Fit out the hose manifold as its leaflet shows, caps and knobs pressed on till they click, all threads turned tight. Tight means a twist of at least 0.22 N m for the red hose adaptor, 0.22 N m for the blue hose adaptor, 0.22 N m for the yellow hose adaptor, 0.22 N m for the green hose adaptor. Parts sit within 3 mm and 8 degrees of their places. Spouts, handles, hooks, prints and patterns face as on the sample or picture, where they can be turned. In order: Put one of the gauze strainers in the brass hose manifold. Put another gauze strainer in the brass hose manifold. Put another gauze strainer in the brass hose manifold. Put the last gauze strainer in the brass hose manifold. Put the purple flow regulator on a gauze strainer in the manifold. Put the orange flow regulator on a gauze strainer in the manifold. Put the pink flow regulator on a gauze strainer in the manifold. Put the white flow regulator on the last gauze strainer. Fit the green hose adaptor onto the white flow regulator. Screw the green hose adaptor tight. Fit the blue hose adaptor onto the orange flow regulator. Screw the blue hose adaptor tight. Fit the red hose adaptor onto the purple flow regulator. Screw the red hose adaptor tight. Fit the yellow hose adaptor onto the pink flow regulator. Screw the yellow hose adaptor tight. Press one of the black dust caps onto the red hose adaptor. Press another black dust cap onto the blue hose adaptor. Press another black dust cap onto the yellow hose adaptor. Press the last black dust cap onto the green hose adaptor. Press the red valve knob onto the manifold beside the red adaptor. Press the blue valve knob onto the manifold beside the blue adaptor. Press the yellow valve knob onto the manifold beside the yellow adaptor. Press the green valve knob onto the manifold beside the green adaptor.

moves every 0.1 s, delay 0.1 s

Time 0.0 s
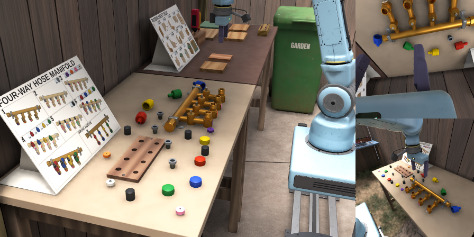C526 R537597605500600499470499404072e606532566

hold
R497498499
R493494498
R482502494
R470517490500500500468
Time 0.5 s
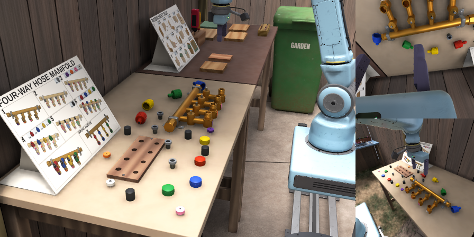C526 R535596604500600499470500404072e605532566

R463530487
R462537486
R462538487
R462539487
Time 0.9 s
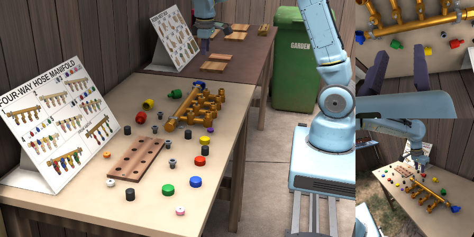C526 R519609598501600499471500404040e593537570

R462539487
R463539487
R462539487
R463538487
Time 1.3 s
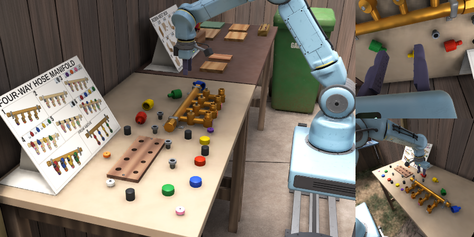C526 R502626593501600499471500404040e577545573

R463539487
R464540488
R467541489
R471541490
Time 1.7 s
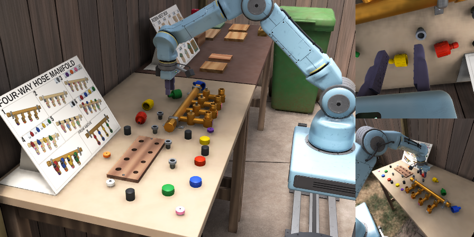C526 R488641588501600499471500404040e561558574

R479535493
R489524496
R497513499
hold
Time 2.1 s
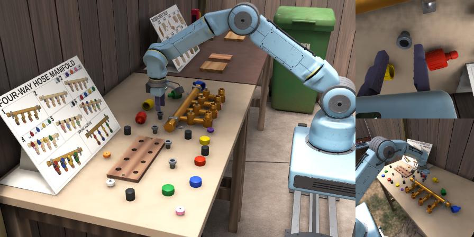C526 R479657584501600499471500404040e550570573

hold
hold
hold
R499505501
R499510502
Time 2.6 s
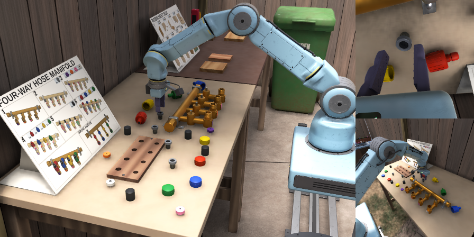C526 R479658584501600500470500404040e550570573

R500513503
R501511503500500501478
R501506502
R501502501
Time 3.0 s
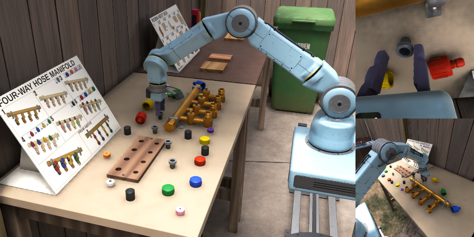C526 R479662585500600500470500404040e549572574

hold
hold
R500500500500500500491
hold
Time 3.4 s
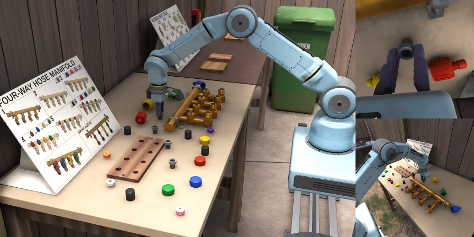C526 R479663586500600500470500404023e549572575

hold
R500493500
R501484500
R504470499
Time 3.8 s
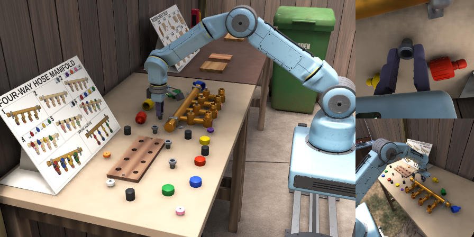C526 R479663586500600500470500404022e549572574

R510462497
R524463492
R536471488
R544481485
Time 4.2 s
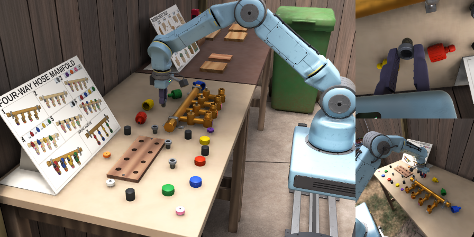C526 R484648584500600500470500404022e557562572

R548490484
R550495484
R550496484
R546500484
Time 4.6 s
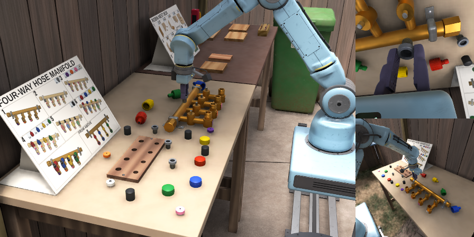C526 R505642578499600500470500405022e573547568

R542505485
R528510490
R513512496
R504508499
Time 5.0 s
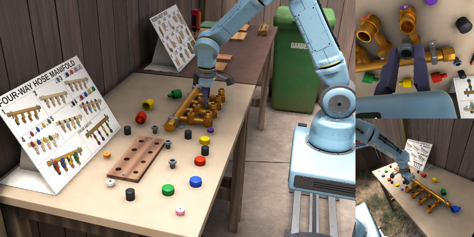C526 R522643572499600500470500404022e584540564

hold
R499500500
hold
hold
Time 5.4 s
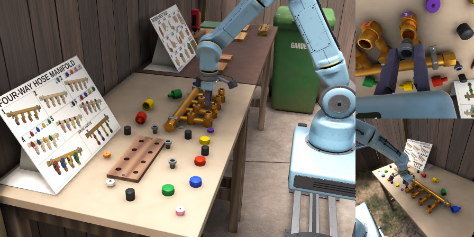C526 R524646572500600500470500404022e583540564

hold
R501504500
R501508499
R501510499
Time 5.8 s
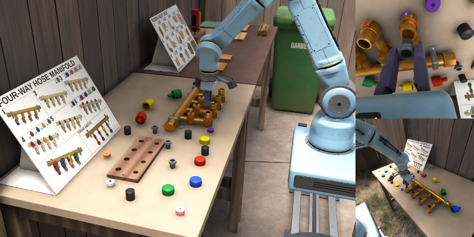C526 R524646572500600500471500404022e583540564

R501510500
R501510500
R500510500
R500509500
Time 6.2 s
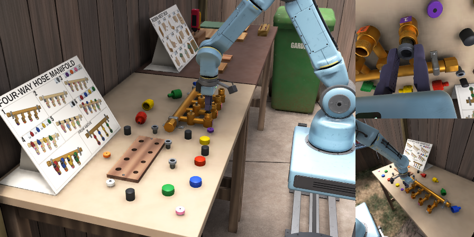C526 R524650572500600500471500404022e580542565

R500508500
hold
hold
hold
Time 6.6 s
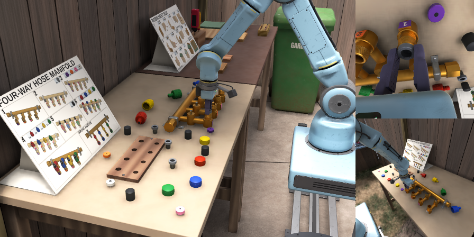C526 R524654571500600500471500404022e578543565

R500501500500500500518
hold
hold
hold
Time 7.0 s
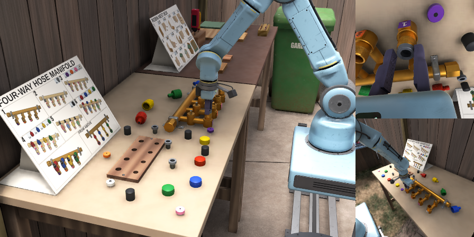C526 R524654571500600500471500404034e578543565

hold
hold
R500497499
R499491497
R491485495
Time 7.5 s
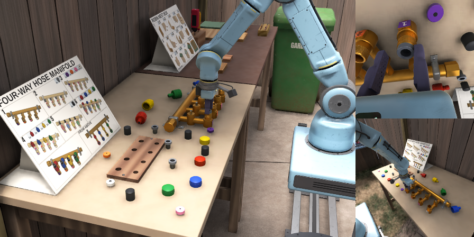C526 R524653571500600500470500404040e578543565

R479482492
R467486490
R458495487
R452503486
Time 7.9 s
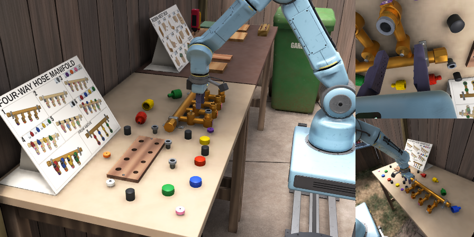C526 R516647568500600500471500404040e577543563

R451506485
R451507486
R452508486e466530497
R454511487
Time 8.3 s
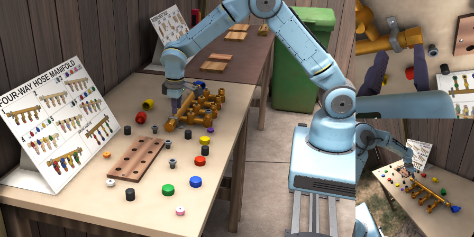C526 R492649561500600500471500404040e563554561

R459515488
R469517490
R483516495
R493510498
